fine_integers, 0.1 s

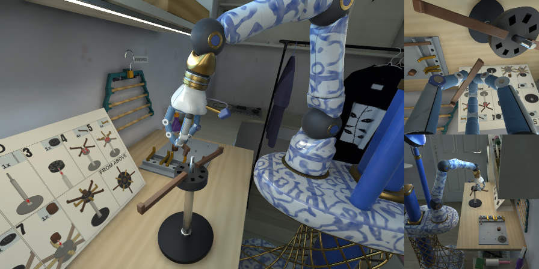R 450 271 1093, 20 5 -98, 50 85 15, 7, tips 0 -16 146, 7 7 143, -6 7 143. Base. Camera 278 676 1316, 24 -88 -41, -95 -30 9
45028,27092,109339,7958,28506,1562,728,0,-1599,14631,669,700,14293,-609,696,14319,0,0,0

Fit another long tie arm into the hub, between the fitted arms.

44548,31018,111554,6068,29810,-991,0,0,-351,14030,-30,5,13782,127,-97,13769,2,-2,-3
